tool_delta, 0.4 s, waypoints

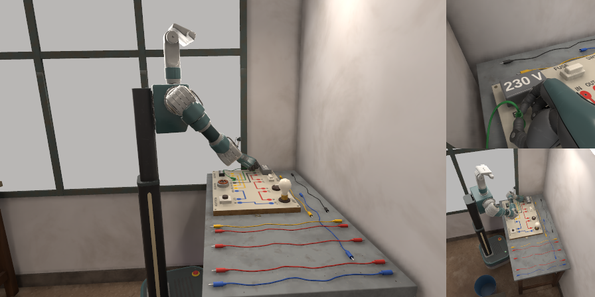R 185 481 1550, 37 79 49, 80 0 -60, 1, tips 19 35 106, 18 57 109, 6 46 62, -10 44 56, -22 42 50. Base. Camera 1323, 0 22 98, 100 2 0

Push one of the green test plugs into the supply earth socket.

R500500500500500499502t500499500i500501500m500499500r500500500l500500500 B500500500
